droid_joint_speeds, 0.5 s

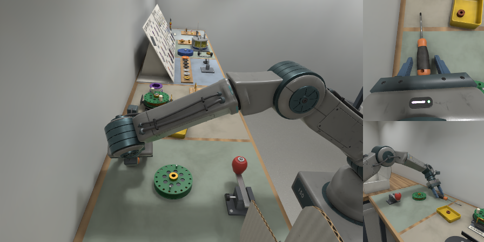R joints -3 51 4 63 -45 73 -74, 725 -83 881, 6 -64 -77, -100 -9 1, 58. Torso joints 400. Camera 615 439 1348, -4 -83 -55, -100 1 6

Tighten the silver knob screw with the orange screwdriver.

[0.00, 0.01, 0.00, 0.00, 0.00, -0.01, 0.01, 0.84, 0.000]
